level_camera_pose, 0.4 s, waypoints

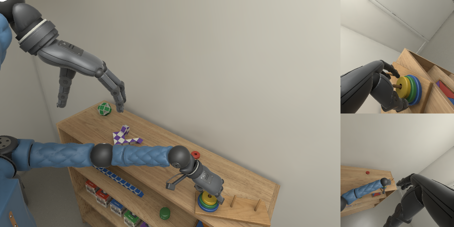R -151 241 393, 2 100 1, 98 -3 19, 96, tips 17 -13 122, 29 106 123, 6 107 125, -18 107 121. L 201 659 480, 26 91 31, -87 8 49, 40, tips 18 -8 124, 27 -83 125, 6 -44 66, -13 -42 59. Camera 724, 4 55 83, 100 -8 0
R462560348502600501598497519096t500500500i500500500m500500500r500500500 L550665370526591531413508549040t500500500i500500500m500500500r500500500

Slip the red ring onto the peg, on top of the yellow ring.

L550661370526591531413508549041t499501500i501499500m500500508r500502507
